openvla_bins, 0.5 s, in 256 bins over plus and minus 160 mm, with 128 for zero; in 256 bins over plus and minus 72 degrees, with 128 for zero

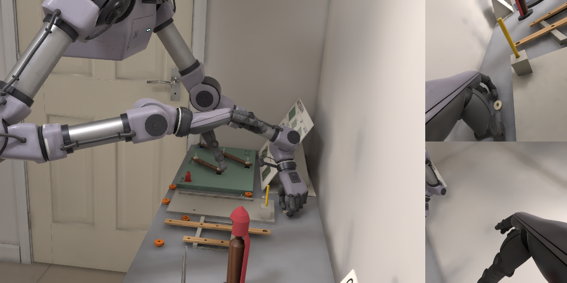R 63 12 1076, 66 71 23, 68 -70 20, 96, tips 15 -12 123, 26 105 124, 5 106 125, -16 106 122, -40 102 103. L 243 234 1549, -6 95 31, -35 -32 88, 16, tips 15 -25 108, 23 -68 110, 5 -43 75, -11 -40 66, -27 -37 59. Base. Camera 690, 6 -95 -31

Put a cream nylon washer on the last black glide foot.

128 128 128 128 128 128 255 128 128 128 128 128 128 128 128 128 128 128 128 128 128 128 128 130 128 128 128 128 42 128 128 128 128 129 128 128 128 128 128 128 128 128 128 128 128 128 128
